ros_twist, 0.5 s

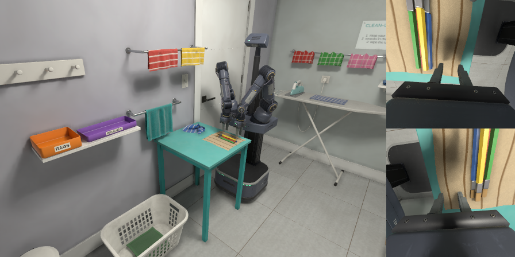R 324 -32 42, 0 0 -100, 100 -2 0, 34. L 332 108 46, 0 0 -100, -100 3 0, 36. Base. Camera 1764 925 796, -67 -62 -40, -68 73 1

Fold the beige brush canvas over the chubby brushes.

right_twist: {linear: {x: -0.008, y: -0.007, z: -0.022}, angular: {x: 0.00, y: 0.00, z: 0.00}}
right_gripper: {position: 0.037}
left_twist: {linear: {x: -0.005, y: -0.016, z: -0.027}, angular: {x: 0.00, y: 0.00, z: 0.00}}
left_gripper: {position: 0.036}
cmd_vel: {linear: {x: 0.000, y: 0.000}, angular: {z: 0.000}}
